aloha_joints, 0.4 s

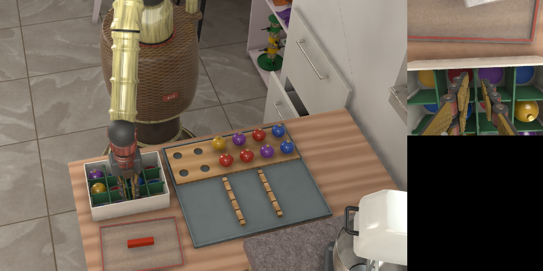R joints 29 37 27 78 1 39 -19, 598 -314 60, 0 1 -100, -19 -98 -1, 20. Torso joints 200. Base. Camera 1717 -641 1557, -61 31 -73, 43 90 3
[0.510, 0.637, 0.463, 1.359, 0.010, 0.680, -0.324, 0.15, 0.200, 0.000, 0.000, 0.000]

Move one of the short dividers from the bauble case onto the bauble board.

[0.509, 0.639, 0.467, 1.361, 0.006, 0.665, -0.320, 0.00, 0.200, 0.000, 0.000, 0.000]
